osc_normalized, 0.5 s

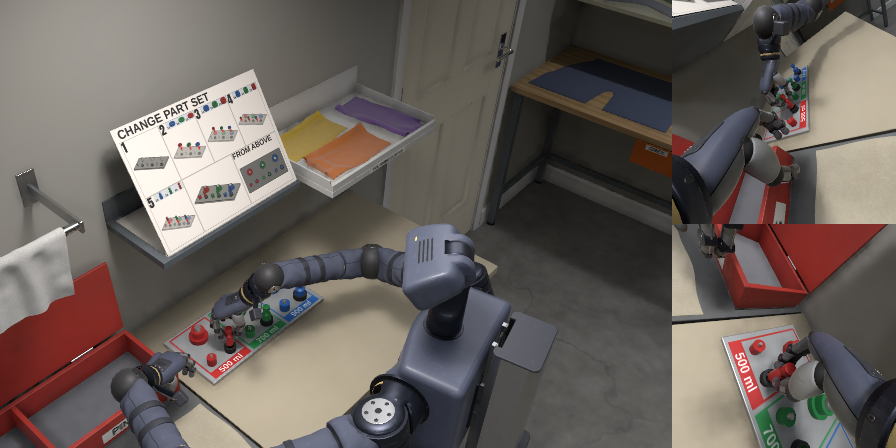R 601 -5 67, 0 0 -100, 89 46 0, 12, tips 15 31 125, 24 58 126, 6 59 125, -10 43 56, -22 42 51. L 573 213 117, 4 -25 -97, -15 95 -26, 50, tips 15 -14 124, 23 -79 125, 6 -80 125, -10 -40 66, -21 -39 59. Base. Camera -209 986 1431, 36 -70 -62, -87 -49 4

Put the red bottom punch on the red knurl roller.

[0.001, 0.001, -0.008, 0.009, 0.004, 0.000, 1.00, 0.000, 0.000, 0.000, 0.000, 0.000, 0.000, 0.000, 0.000, 0.000, 0.000, 0.000, 0.000, 0.000, 0.000, 0.000, 0.000, 0.000, 0.000, 0.000, 0.000, 0.000, -0.05, 0.000, 0.000, 0.000, 0.000, 0.000, 0.000, 0.000, 0.000, 0.000, 0.000, 0.000, 0.000, 0.000, 0.000, 0.000, 0.000, 0.000, 0.000]
